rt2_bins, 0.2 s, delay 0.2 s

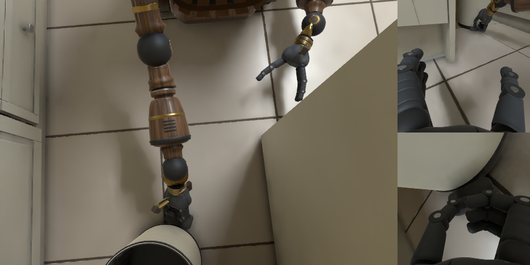R 830 -192 39, 66 -4 -75, -57 -68 -47, 0, tips 0 2 142, 23 11 108, 0 11 108, -23 11 108. L 424 184 120, 82 -54 -22, -55 -84 2, 126, tips 0 76 145, 23 -74 147, 0 -74 147, -23 -74 147. Camera 736 -113 1069, -18 1 -98, 9 100 -1

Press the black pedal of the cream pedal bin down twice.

0 128 128 128 128 128 128 255 128 126 130 128 128 128 128 128 128 128 128 128 128 128 128 128 128 128 0 128 128 128 128 128 128 128 128 128 128 128 128
